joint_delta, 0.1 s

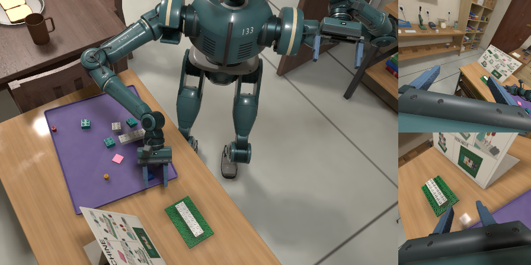R joints 77 47 -88 102 -137 54 57, 602 -176 81, 70 15 -70, 21 -98 -1, 52. L joints 38 96 30 137 -85 83 49, 327 312 466, 93 -5 -36, -4 -100 2, 110. Torso joints 334. Base. Camera 1192 -32 1264, -57 -2 -82, -12 99 6

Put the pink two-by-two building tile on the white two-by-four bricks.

R494571494584457555590500 L500501500500500500500500 B500500500
